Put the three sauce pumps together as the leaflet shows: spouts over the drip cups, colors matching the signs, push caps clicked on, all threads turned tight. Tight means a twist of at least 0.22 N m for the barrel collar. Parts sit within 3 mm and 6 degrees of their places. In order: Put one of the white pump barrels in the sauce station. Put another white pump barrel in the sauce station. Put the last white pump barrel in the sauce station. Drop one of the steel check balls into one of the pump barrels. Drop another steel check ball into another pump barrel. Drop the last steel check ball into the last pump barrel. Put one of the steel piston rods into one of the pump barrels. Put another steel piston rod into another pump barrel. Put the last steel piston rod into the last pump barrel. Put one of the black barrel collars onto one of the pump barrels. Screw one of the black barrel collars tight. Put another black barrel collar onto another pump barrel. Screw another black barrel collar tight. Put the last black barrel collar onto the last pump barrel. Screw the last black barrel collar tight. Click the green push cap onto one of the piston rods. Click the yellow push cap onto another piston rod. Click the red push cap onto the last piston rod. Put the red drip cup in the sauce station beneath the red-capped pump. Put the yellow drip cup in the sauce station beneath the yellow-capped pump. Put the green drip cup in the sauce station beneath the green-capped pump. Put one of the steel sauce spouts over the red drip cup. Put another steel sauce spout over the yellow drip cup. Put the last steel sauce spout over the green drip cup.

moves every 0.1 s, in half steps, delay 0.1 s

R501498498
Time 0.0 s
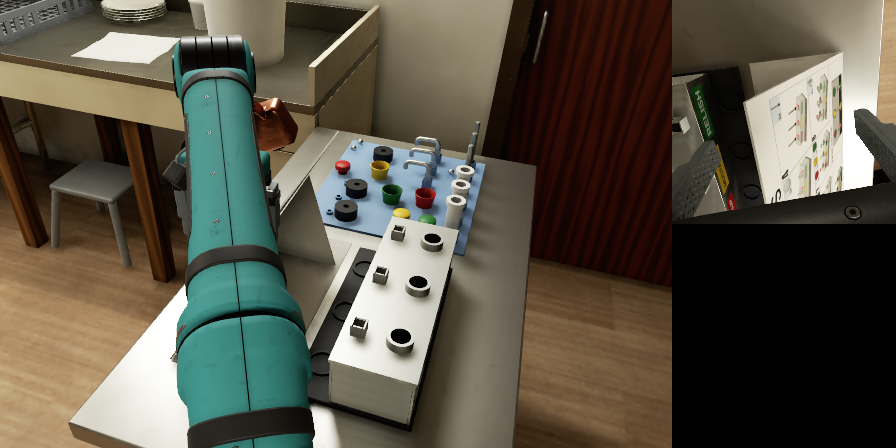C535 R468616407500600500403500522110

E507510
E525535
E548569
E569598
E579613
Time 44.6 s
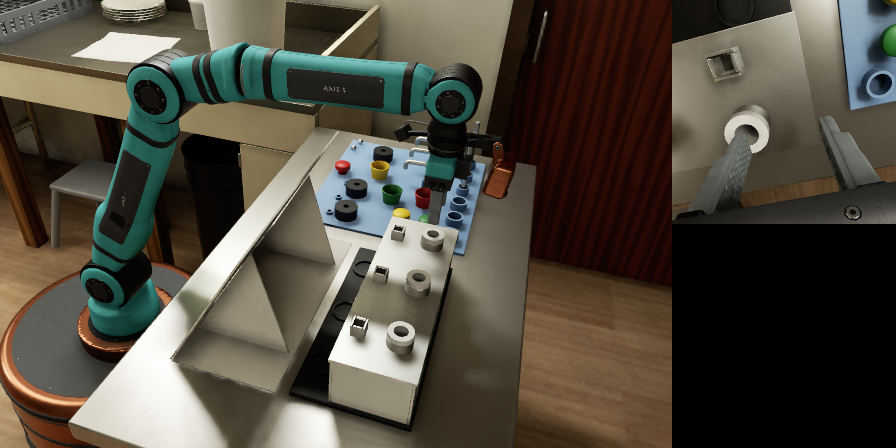C535 R555644472502600498533501594057

R534510637500502494500
R534514636500502494500
R535516636500502494500
R535518636498502494477
R536520636498502494500
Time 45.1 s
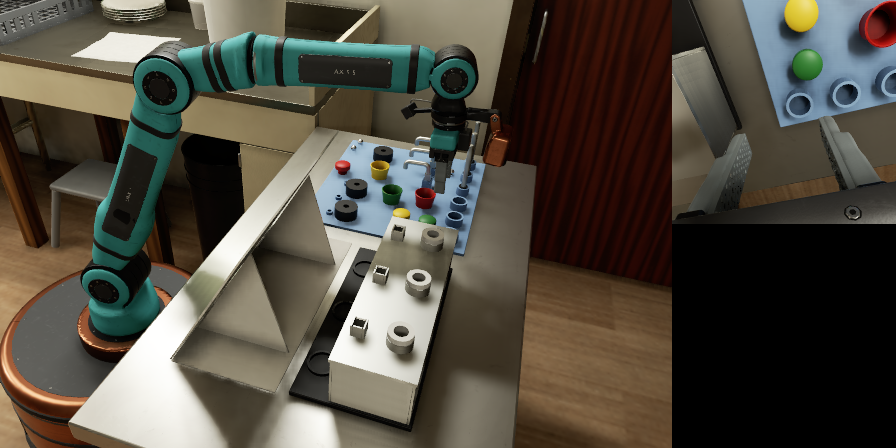C535 R562647501506600497535501594057

R533520635499502492500
R534520635
R534520635500502494500
R538520633500502494500
R539522633499502492500
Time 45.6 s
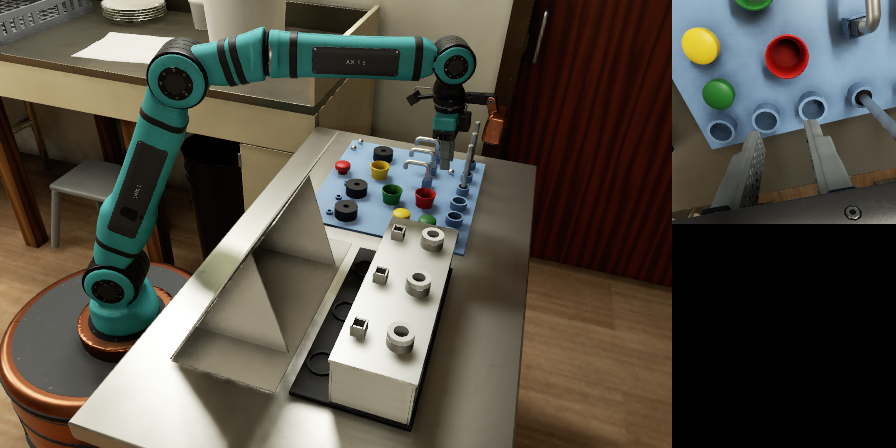C535 R570652530510599495536501593034

R538524631499502492500
R541528630500502494500
R543538625500504494500
R543546616500504494500
R533550590
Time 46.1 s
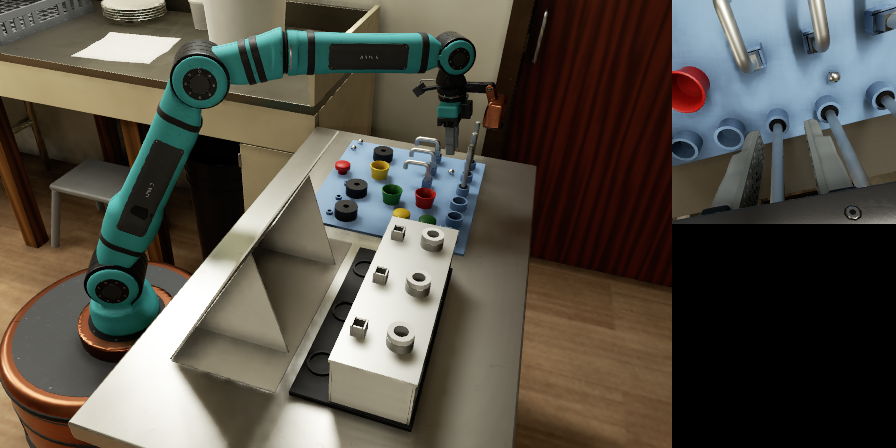C535 R580659558515599493538500592034

R520544559
R510530528501500497500
hold
hold
hold
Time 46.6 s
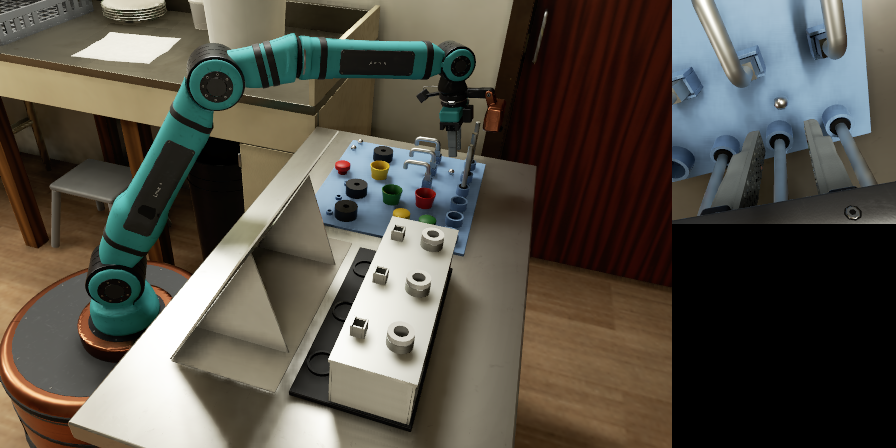C535 R584667568516598493539500592034

hold
hold
hold
R498496496
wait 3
R497508499
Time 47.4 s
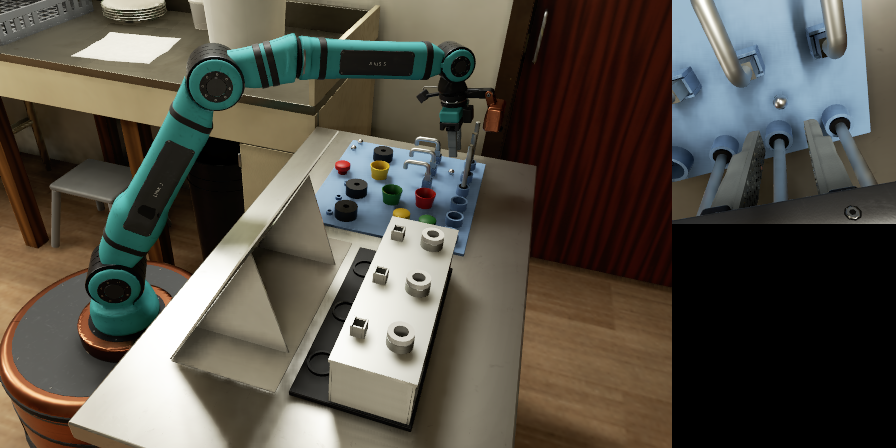C535 R584667568516598493539500592034

R497522497
R497540497
R495550498
R497552497
R497548497
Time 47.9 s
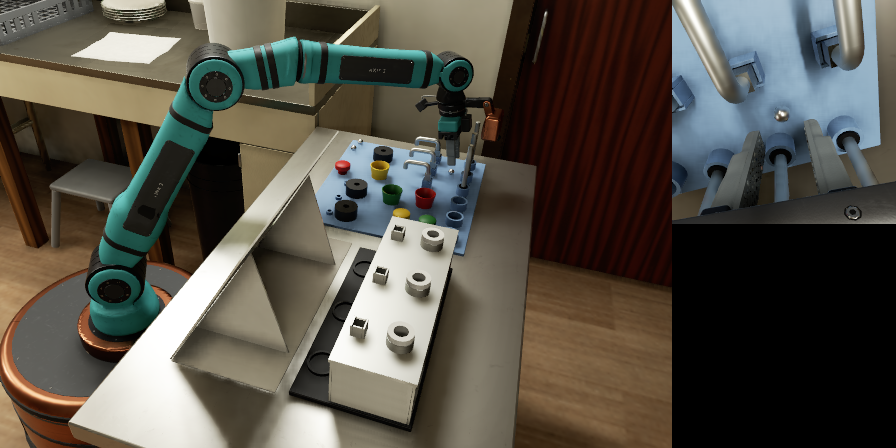C535 R584675568516598493539500592034

R497538499
R497530499
R497516499
hold
R497500499
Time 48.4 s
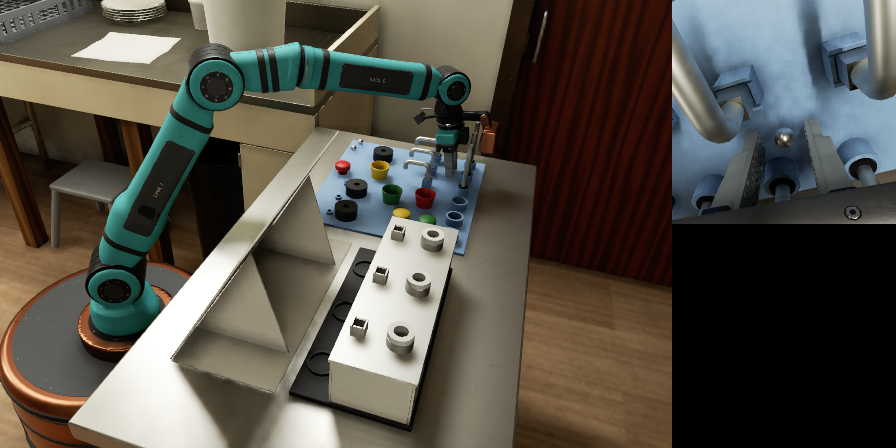C535 R584681568516598493539500592034

R497498499500500500466
hold
hold
R497496499
R497492499
R497472499
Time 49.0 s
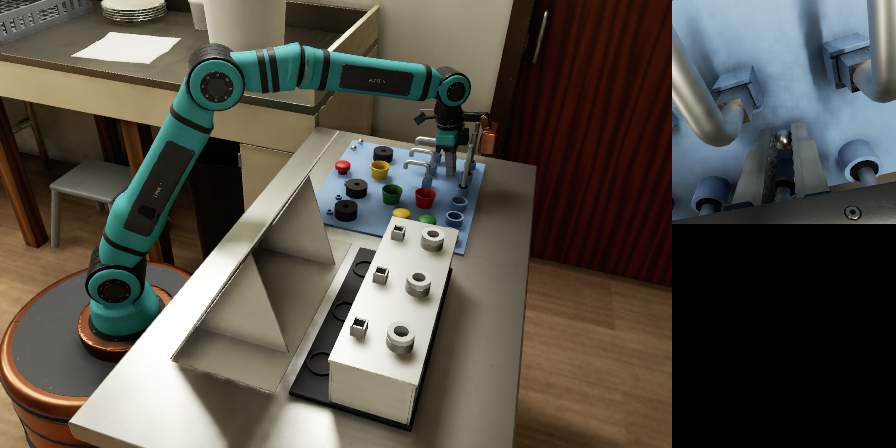C535 R584682568516598493539500592014

R497448499
R497422499
R496406495
R485402469
R473408437501500502500
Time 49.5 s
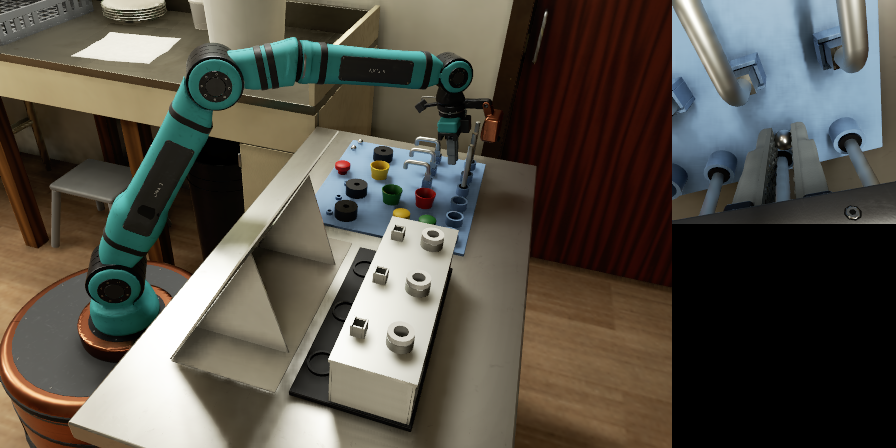C535 R583669567516598493539500592013

R461424403
R455442384502498504500
R451458375
R453466372500498504500
R453470370500498504500
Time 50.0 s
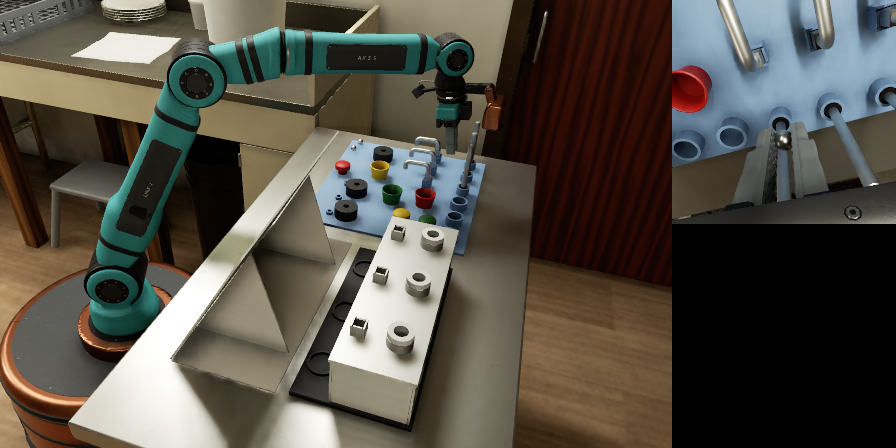C535 R575656546515599495538499592013

R454474368500498504500
R455474367502498504500
R454474365501498504500
R455476367
R456474367500500504500
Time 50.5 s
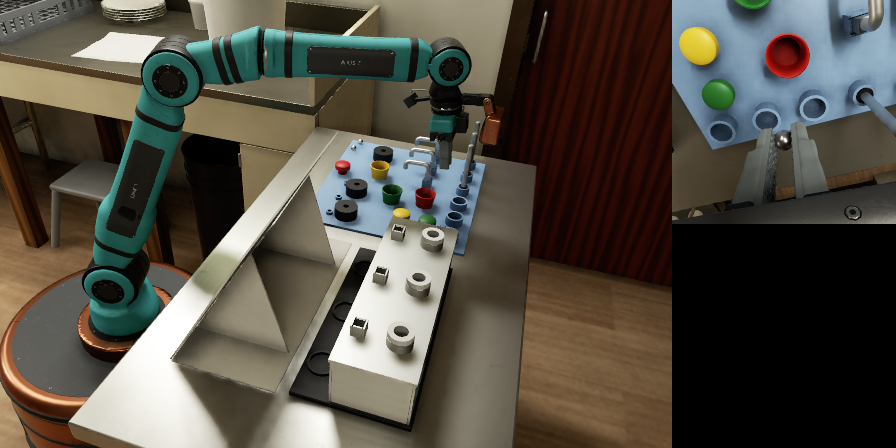C535 R566651518512599496537499593013

R456476367500500504500
R456476367501498504500
R455476365501498504500
R454476366
R455478367500500504500
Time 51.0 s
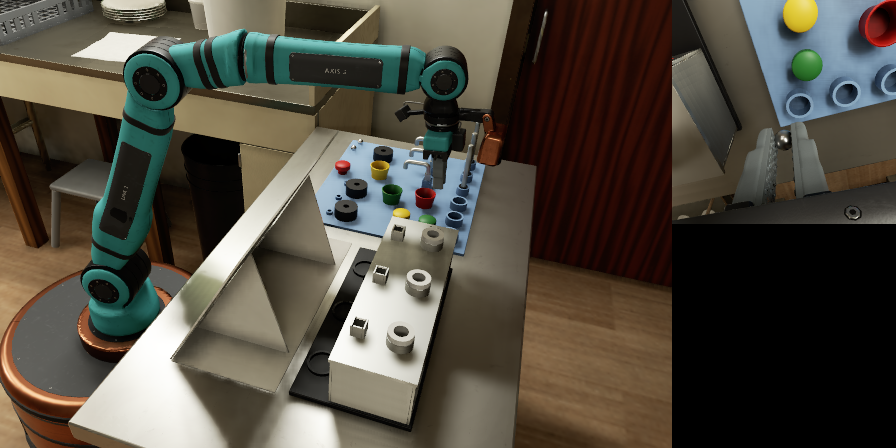C535 R557646490509600497536499593013

R457478366500498504500
R457480366500498504500
R458484366501498504500
R456486367501498504500
R457488367
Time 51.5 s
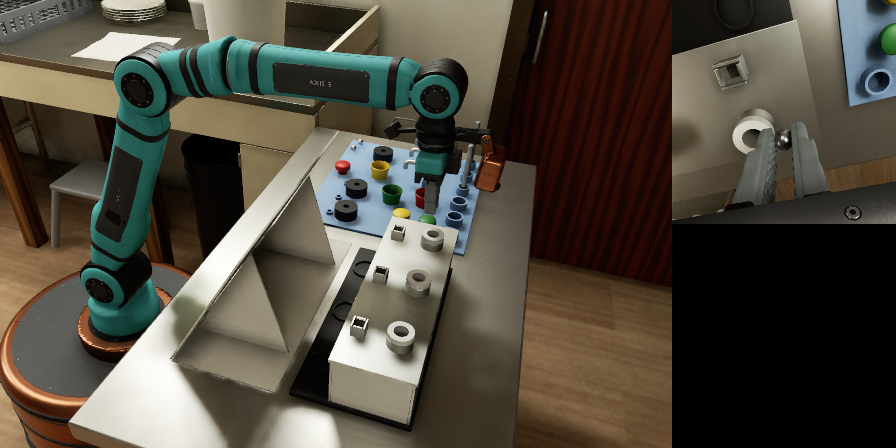C535 R548642459506600499535499594013

R459490366500500504500
R459492366499500504500
R459492366499498504500
R457492367500498504500
R458496366499498504500
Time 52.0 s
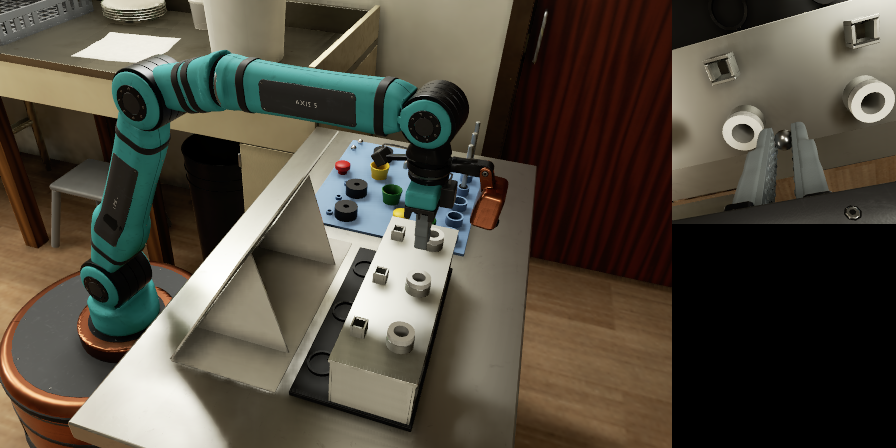C535 R540641433504600499534499594013

R459500368499498504500
R459506368501498504500
R462514374501500504500
R467528393499500504500
R474538420
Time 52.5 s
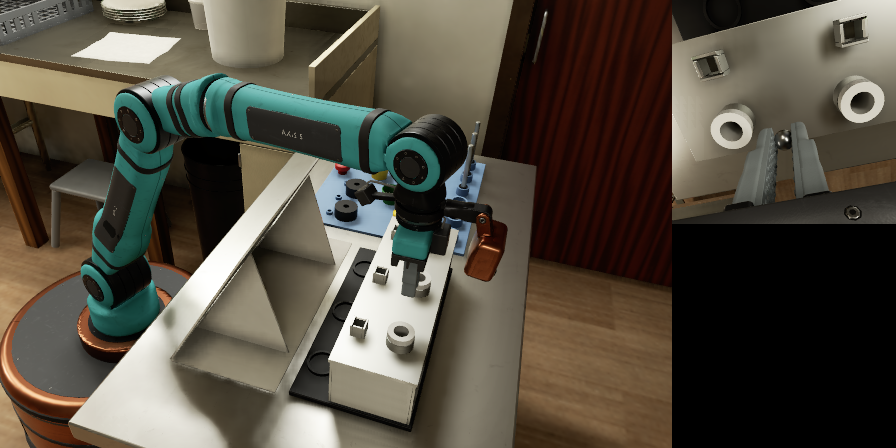C535 R531643402501600501533499594013

R484538455
R492528482
R497514497
R499504503
hold
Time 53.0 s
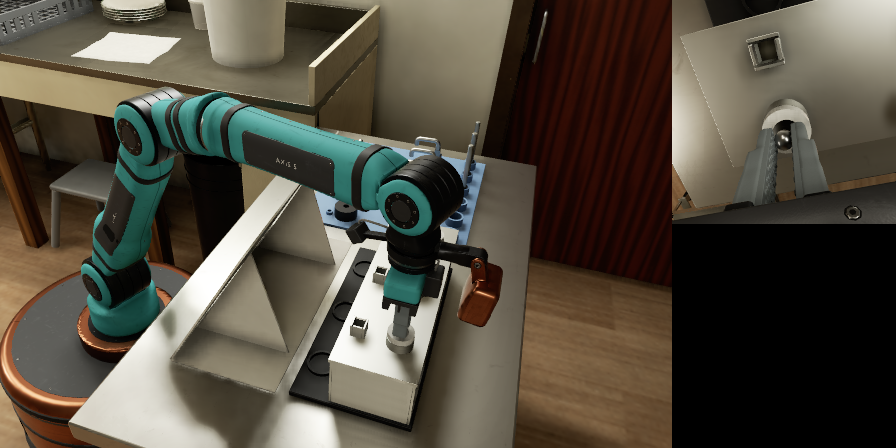C535 R529649396500600500533500594013

R499498503
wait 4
R500496506
hold
hold
hold
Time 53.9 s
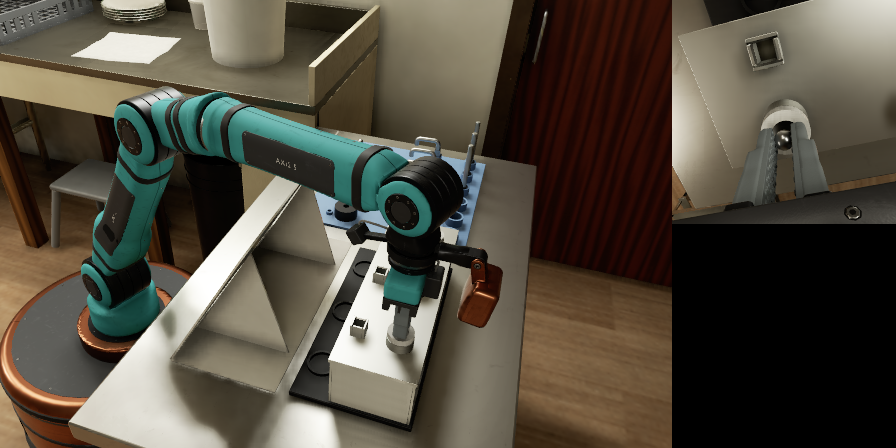C535 R530649397500600500533500594013

hold
E500508
E500528
E500549
E500558
E500546
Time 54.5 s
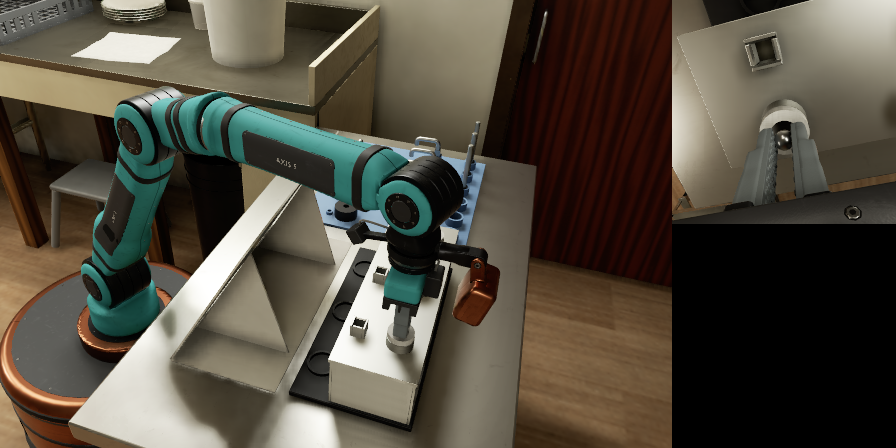C535 R530649397500600500533500594013

hold
hold
hold
hold
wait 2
R499498503500500500521
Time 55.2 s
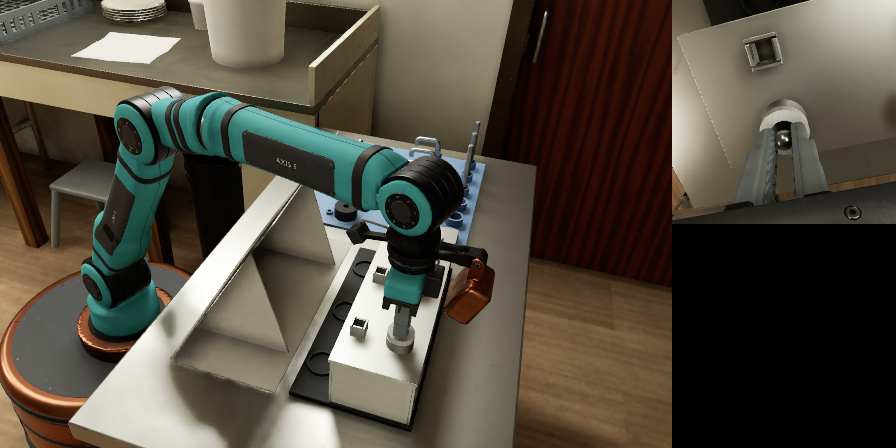C535 R530649397500600500533500594013

hold
hold
hold
R499494503
R498484507
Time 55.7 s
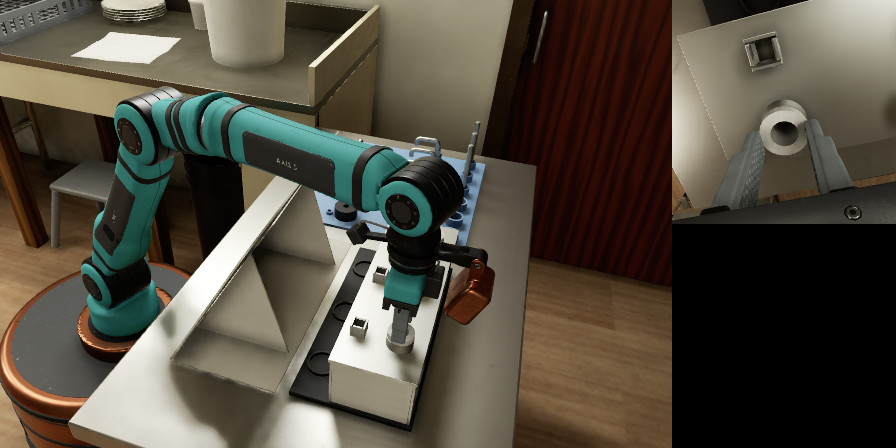C535 R530649397500600500533500594034

R498468513
R498458543500498500500
R500454578501494502500
R499462613501492502500
R500476633501492502500
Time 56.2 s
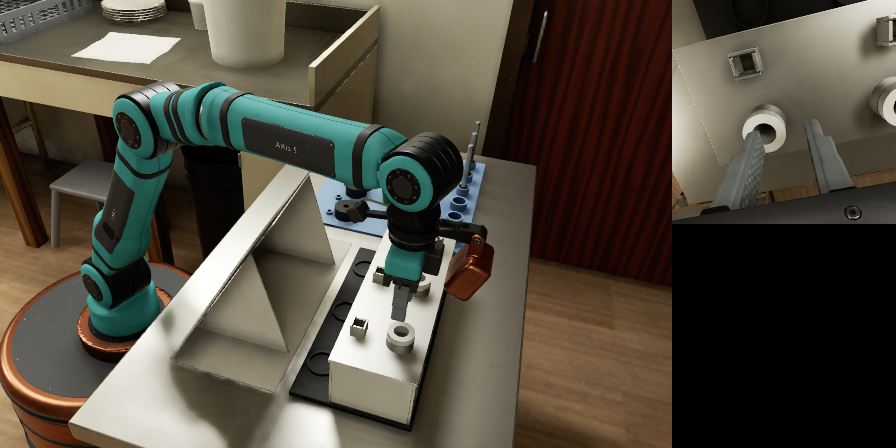C535 R530643407499600500530500595034

R498488639501492502500
R498496643501492504500
R498502642501492504500
R499504644502492501500
R499504643502492501500
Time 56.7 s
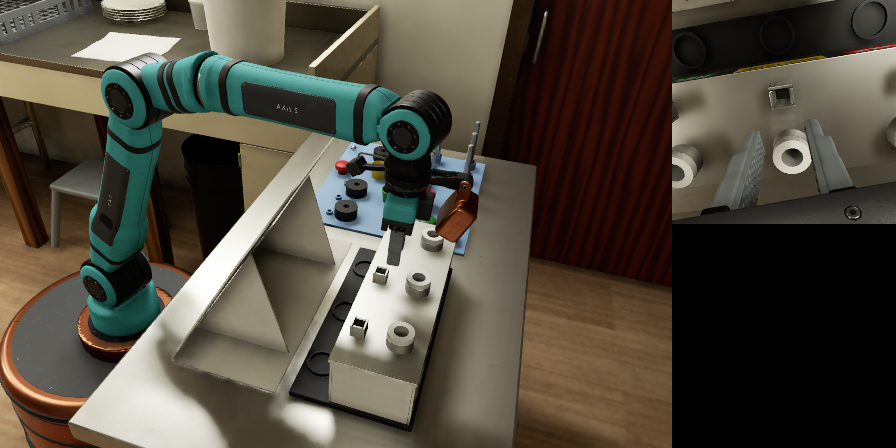C535 R530642437497600500525501597034

R500504645502492501500
R498506645500492502500
R498506644500492502500
R498506642500492502500
R498506641502490502500
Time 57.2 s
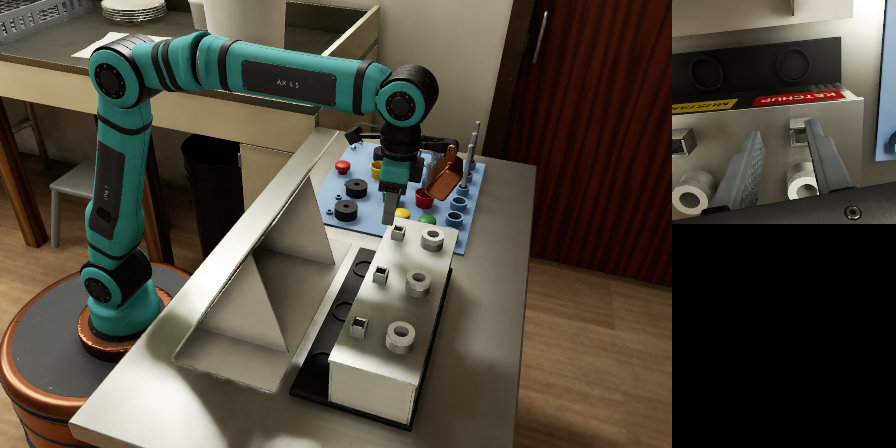C535 R530644467495600500519501598034

R498508641502490502500
R495510641502490502500
R494512641502490502500
R492514641502490500500
R490518640502490500500
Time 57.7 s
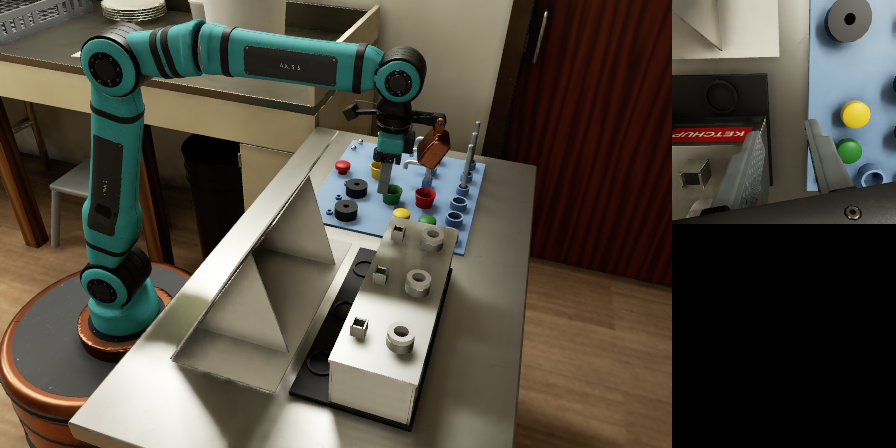C535 R529646497494600500511500599034

R488520640502488498500
R486522638502488498500
R485522638502488498500
R484524637502488498500
R486524639502488498500
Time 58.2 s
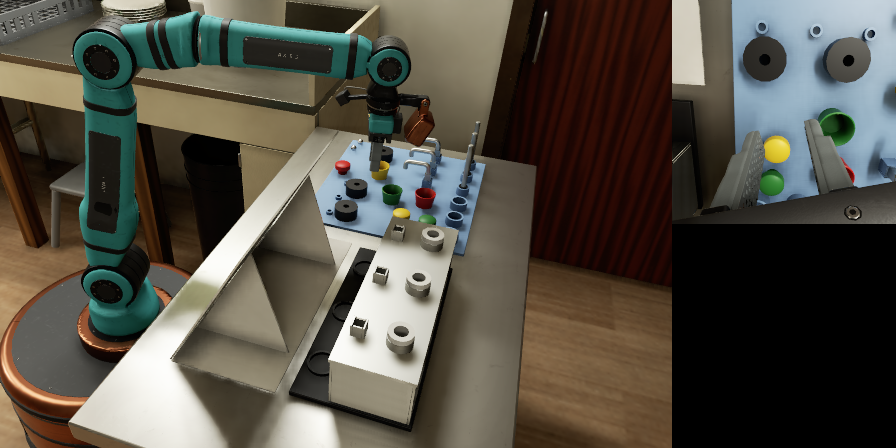C535 R527652527495600500503500600034

R486522638502488496500
R485522638502488496500
R487522638502486496500
R486524638502486498500
R487524638502486498500
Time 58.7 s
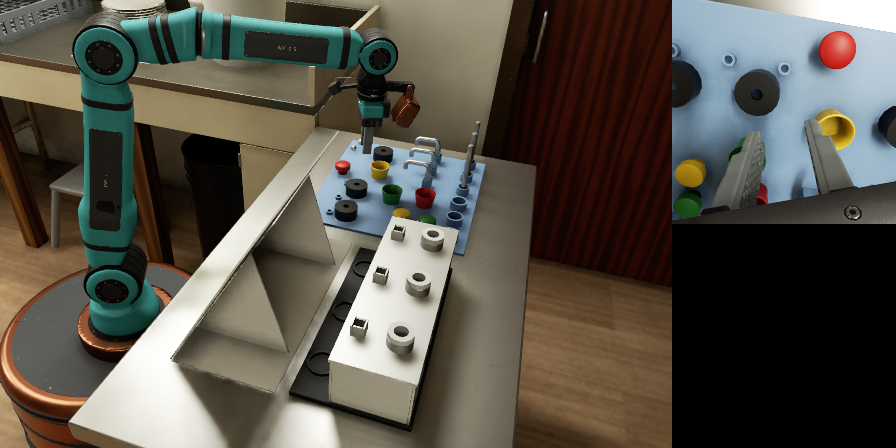C535 R524657556497600499493501600034

R486526637502488498500
R485528637502488496500
R485530637502488496500
R485538631502488496500
R486548623502488498500
